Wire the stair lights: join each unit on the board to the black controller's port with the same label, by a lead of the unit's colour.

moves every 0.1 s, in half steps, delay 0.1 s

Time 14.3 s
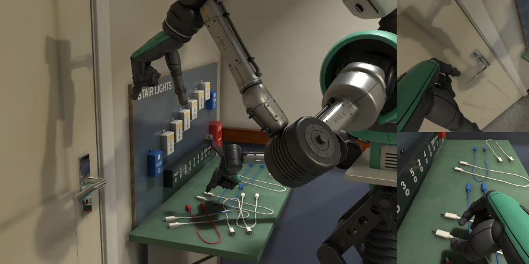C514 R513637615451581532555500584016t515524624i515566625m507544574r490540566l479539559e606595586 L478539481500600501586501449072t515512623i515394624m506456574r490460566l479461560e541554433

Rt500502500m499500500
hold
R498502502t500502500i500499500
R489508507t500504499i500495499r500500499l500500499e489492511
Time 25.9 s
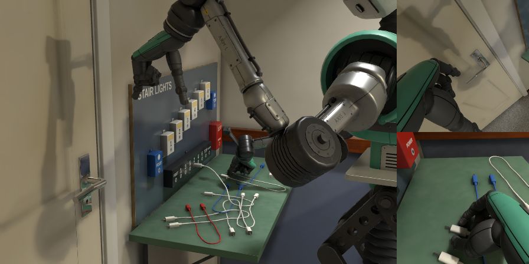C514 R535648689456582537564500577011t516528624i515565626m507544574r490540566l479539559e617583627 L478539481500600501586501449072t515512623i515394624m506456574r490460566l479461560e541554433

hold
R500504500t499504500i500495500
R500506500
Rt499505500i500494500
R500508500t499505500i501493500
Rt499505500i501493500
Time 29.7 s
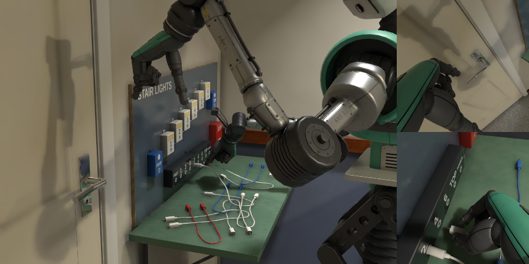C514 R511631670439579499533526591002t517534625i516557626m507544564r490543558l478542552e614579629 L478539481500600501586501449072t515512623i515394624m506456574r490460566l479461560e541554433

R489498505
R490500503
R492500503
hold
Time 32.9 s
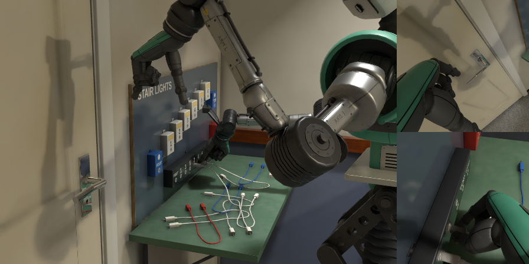C514 R506631672442581501537526589000t517536624i516557626m507545563r490543556l478542551e607577627 L479539481501600504587501450071t515512623i515395624m506456574r490460566l479461560e541555433

R506498501t500499500i500501500e505496509 L526516502538482482500t500489501i500512501e529532495
R508492501t500499500i500501500 L532520503548478478500t500488500i500511500e538546498
R518474500t500499500i500502500 L536518501550476479500t500490500i500507499e544556504
R533454495502496500500t500499500i500502500 L534518501546478480500t500489500i500508500e548558507
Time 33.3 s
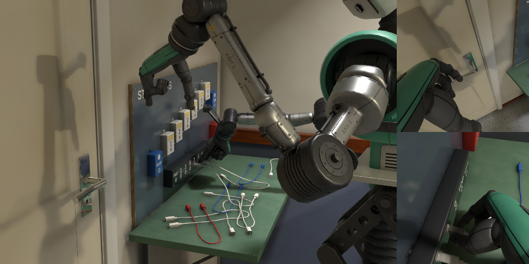C514 R508628672442581501538526589003t518534625i516559626m507545563r490543556l478542551e609576629 L485543482513593536593501464049t515498624i516410625m506456574r490460566l479461560e549564433

R560440484506482499500t499495500i499506500m500500502r500499501l500499501 L528516501540482486500t500487500i500512500e541552512
R583434468512468499500t498491500i499509499m500501504r500499504 L522512500529486491500t500489500i500511500
R603450450518454500500t498494500m500499506l501498505 L514506501517492494500t500490500i500510500
R609468434522444500500i500504499m500499504r500499507l501499504 Lt500491500i500512500
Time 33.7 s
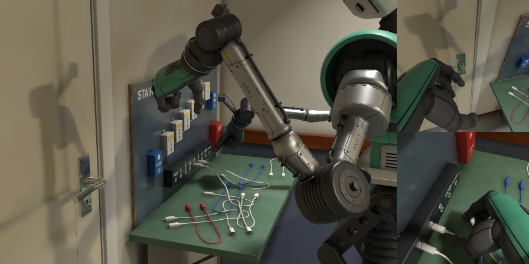C514 R524616665442582496519518597014t516527625i515567626m507545567r490541559l478540553e632577637 L490545483515581557597500475030t515484625i515422626m506456574r490460566l479461560e555573435

R602478425522444502500i500501500m499497505e645454538 Lt500491500
R590482422520448502500m499499504r500499505l501499503e625436534 Lt500492500
R569486428516456504500 Lt500496500
R548488438510466503500m500501502l500499502 Lt500498499i500504499
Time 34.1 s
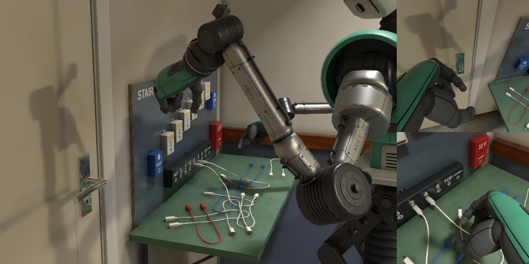C514 R542612649444582488482503598014t515526625i515568626m506543572r490540566l479539557e658566643 L490545483516581557597499474015t515475625i516432626m506457574r490460566l479461560e555573435

R526492462504480502500l500500502 Lt500492498i500510498m500500498r500499498l500500498
Lt499499500i499500500m501500500r500499500l500500499
R500500500500498500500m500500501 Lm500500501
Lt500503501r500500501l500500501
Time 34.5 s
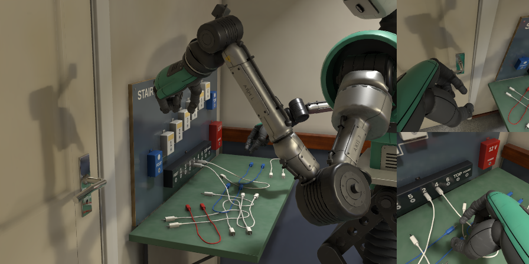C514 R545611644444582485474500597015t515526625i515568626m506543574r490540566l479539559e662563644 L490545483516581557597499474011t515472624i515434625m506457574r490459566l479461559e555573435

Lt500502500
hold
B502500504
L500500500 B509499517
R500500500 B518498535
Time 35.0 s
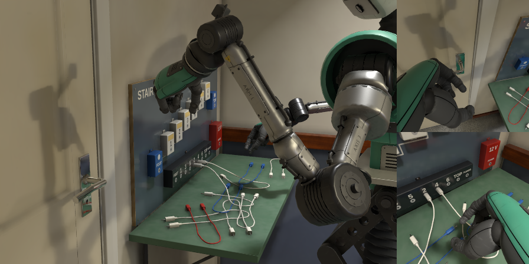C514 R544611644444582484473500596015t515526625i515568626m506543574r490540566l479539559e659563646 L490545482515581557597500475014t515474624i515433625m506457574r490459566l479461560e556573435

B525497549
L491502507500500500500 B527497554
L494502503 B525497548
B517497533
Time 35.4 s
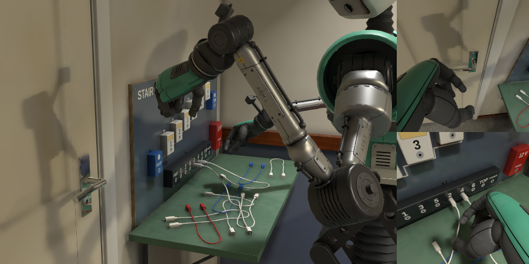C514 R520611639447582476460501592015t515526625i515568626m506543574r490540566l479539559e633562657 L489545472507581558599500489014t515474624i515433625m506457574r490459566l479461560e562574433

B507499514
hold
hold
hold
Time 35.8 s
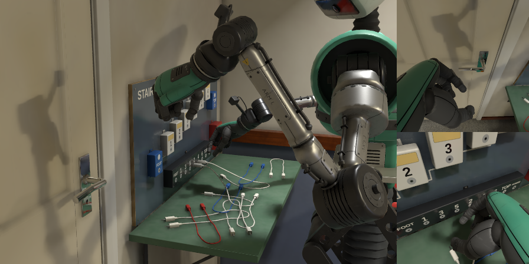C514 R514611637448582474456500590015t515526625i515568626m506543574r490540566l479539559e629562658 L490545468504581559600500493014t515474624i515433625m506457574r490459566l479461560e563574433

hold
Ri500499500
hold
hold
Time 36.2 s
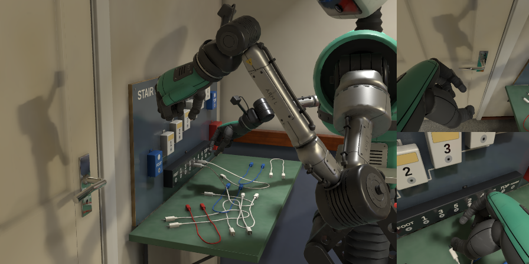C514 R514611637448582474456500590014t515526625i515568626m506543574r490540566l479539559e629562658 L489545468504581559600500493014t515474624i515433625m506457574r490459566l479461560e563574433

hold
hold
hold
Re505514492
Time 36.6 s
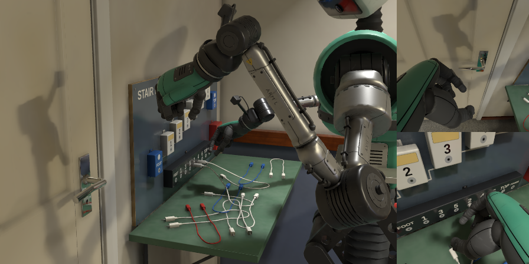C514 R514611637448582474456500590014t515526625i515567626m506543574r490540566l479539559e629562658 L490545468504581559600500493014t515474624i515433625m506457574r490459566l479461560e563574433

Re512536479
R500500498e515552467
Re516560457
Re517564449
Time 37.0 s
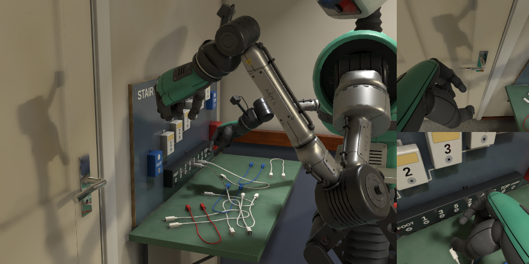C514 R514611637448582474456501590014t515526625i515567626m506543574r490540566l479539559e632572652 L490545468504581559600500493014t515474624i515433625m506457574r490459566l479461560e563574433

R500500500e513566443
Re510566437
Re507566428
R498498500e501562422
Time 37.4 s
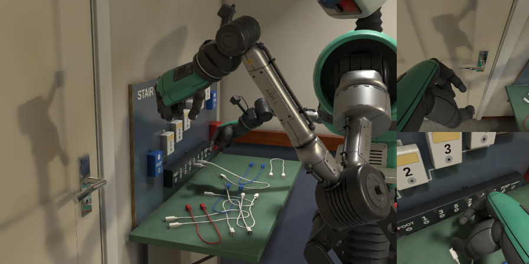C514 R514611637449582474456501590014t515526625i515567626m506543574r490540566l479539559e634586639 L490545468504581559600500493014t515474624i515433625m506457574r490459566l479461560e563574433

Re496558417
Re492552413
R500500500e488548410
Re483542408
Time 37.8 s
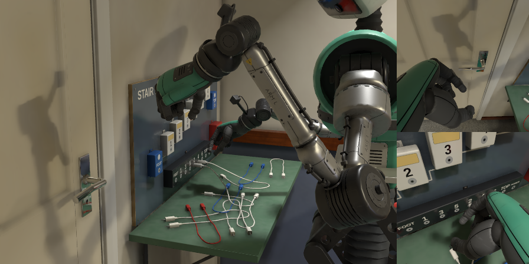C514 R514611637449582474456501590014t515526625i515567626m506543574r490540566l479539559e632597621 L490545468504581559600500493014t515474624i515433625m506457574r490459566l479461560e563573433

Re481530422
hold
hold
hold
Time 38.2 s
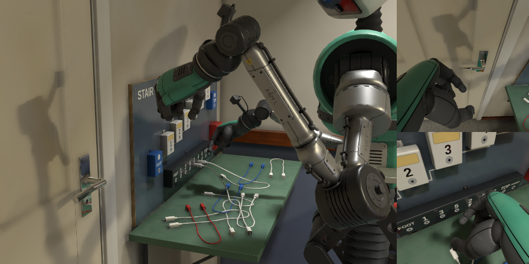C514 R514611637449582474456501590014t515526625i515567626m506543574r490540566l479539559e629600611 L490545468504581559600500493014t515474624i515433625m506457574r490459566l479461560e563573433

R507500513502516502500
R514502523500532502500
R519504534500550500500e492506479
R522506542500564500500e486502501
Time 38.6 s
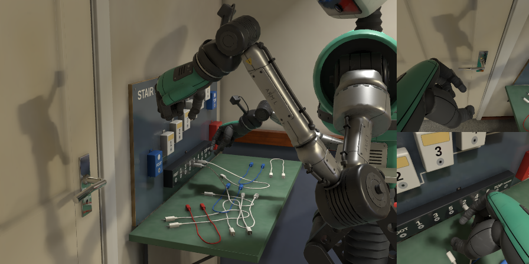C514 R516611640445581482470501596014t515526625i515567626m506543574r490540566l479539559e628602607 L490545468504581559600500493014t515474624i515433625m506457574r490459566l479461560e563574433

R524508548500572500500e477502508
R523510550498574500500e463502505
R523512550500574500500e453500510
R522514548500574500500e446498517
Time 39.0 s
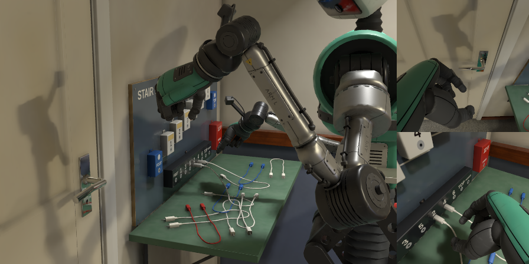C514 R521613651443581512522501598014t515526625i515567626m506543574r490540566l479539559e622602608 L490545468504581559600500493014t515474624i515433625m506457574r490459566l479461560e563573433

R519520550500574500500e438496514
R519526552500574500500e430494499
R519538552500572500500e425494487
R517550550500570500500e425490485
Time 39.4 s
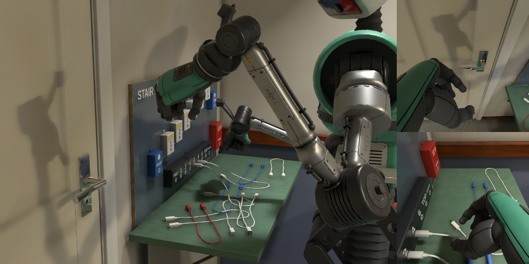C514 R526618663457581540569501573014t515526625i515567626m506543574r490540566l479539559e608601609 L490545468504581559600500493014t515474624i515433625m506457574r490459566l479461560e563574433

R514570540500556500500
R509580529500540500500
R507574515500522500500
R504554504
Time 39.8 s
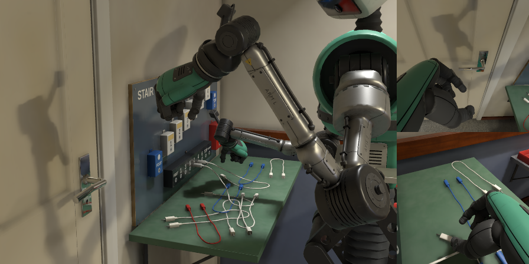C514 R530633671475581553590500543014t515526625i515567626m506543574r490540566l479539559e598599607 L490545468504581559600500493014t515474624i515433625m506457574r490459566l479461560e563574433

R502528500
hold
hold
hold
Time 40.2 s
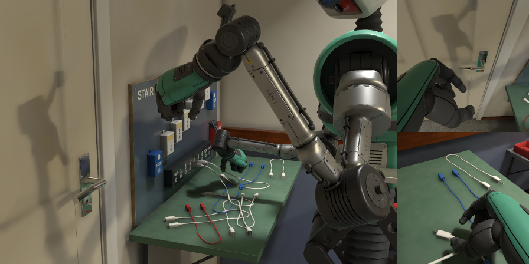C514 R530638671475581553591500542014t515526625i515567626m506543574r490540566l479539559e598599606 L490545468504581559600500493014t515474624i515433625m506457574r490459566l479461560e563574433

R493510515t500501500i500499500
R483522529498498498500t500506499i501494499r500500499
R481534534t500502500i500498500r499500500
R481540530498498498500
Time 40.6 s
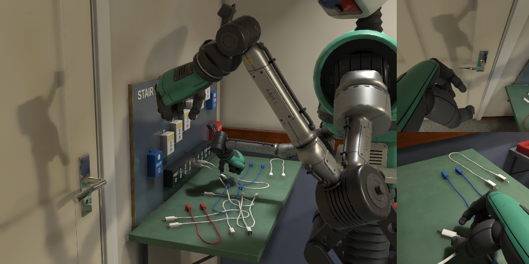C514 R528643676476582552590500543009t516530624i516564625m506543574r490540566l479539559e594597609 L490545468504581559600500493014t515474624i515433625m506457574r490459566l479461560e563574433

R488534519
R495520508
R500510502
Rt499499500
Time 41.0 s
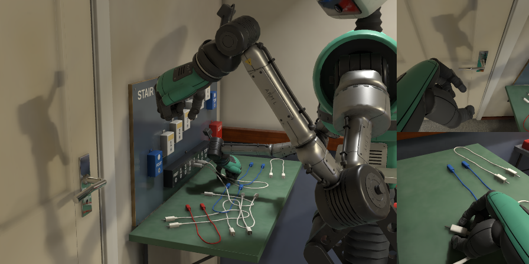C514 R526648678476582552590499543010t516529624i515565626m506543574r490540566l479539559e591596610 L490545468504581559600500493014t515474624i515433625m506457574r490459566l479461560e563574433

hold
Rt498499500
Rt499502500i500497500
Rt499504500i500495500
R500506500t499505500i500494500
Rt499505500i500494500
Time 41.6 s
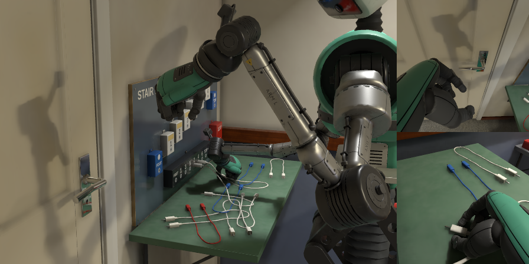C514 R526648678476582552590499543007t516530625i516563626m506543574r490540566l479539559e591595610 L490545468504581559600500493014t515474624i515433625m506457574r490459566l479461560e563574433

R500504500t499505500i501493500
Rt499505500i501493500
Rt499502500i500496499
Rt499508498i501489497m500500499r501500499
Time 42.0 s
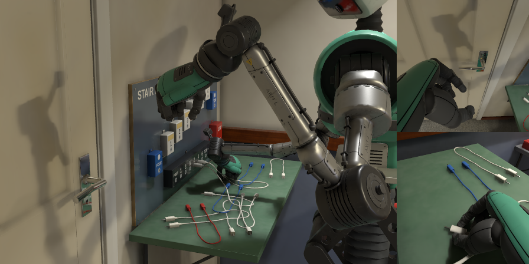C514 R526647678476582552590499543002t516534625i516558627m506543574r490540566l479539559e591595610 L490545468504581559600500493014t515474624i515433625m506457574r490459566l479461560e563574433

Rt500514495i502483494m500500497r501500497l501501498
Rt500518494i503480493
Rm500500497r500500497l501500497
Rm500500497r500500497l500500497
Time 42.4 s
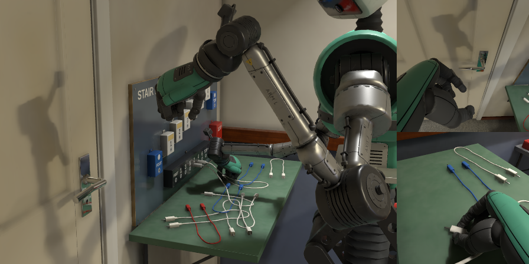C514 R526647678476582552590499543000t516535625i516557627m506543571r491540563l479540557e591595610 L490545468504581559600500493014t515474624i515433625m506457574r490459566l479461560e563574433

Rm500500497
R500502500m500500497r500500497l500500498
R500488498m500500497r500500497l500501498
R500466498
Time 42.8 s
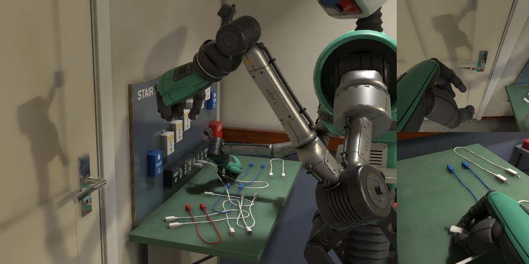C514 R526647678476582552590499543000t515535625i516557627m506544567r491540559l479540554e591596610 L490545468504581559600500493014t515474624i515433625m506457574r490459566l479461560e563574433

R501424494498498504500t501515495i503484494m500500497r499501498l500501498
R503390490495494512500t501511497i502488496m500500497l500501498e530510505
R503376488488486525500t501510497i502489496m500501498
R503380486478478536500t501512497i502487496r500502499e542514504
